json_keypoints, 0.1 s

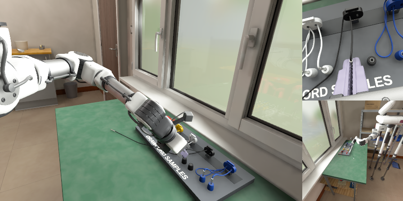R 704 -86 65, 60 -7 -79, -12 -99 0, 3. Base. Camera 319 -412 452, 55 75 -37, 81 -58 3
{"arm": {"points": [631.2, -77.6, 160.7, 704.9, -74.5, 65.4, 702.2, -97.7, 65.4]}, "base": [0.0, 0.0, 0.000]}

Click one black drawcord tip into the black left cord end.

{"arm": {"points": [631.1, -77.6, 156.9, 704.6, -76.3, 61.5, 702.2, -96.1, 61.5]}, "base": [0.0, 0.1, 0.000]}
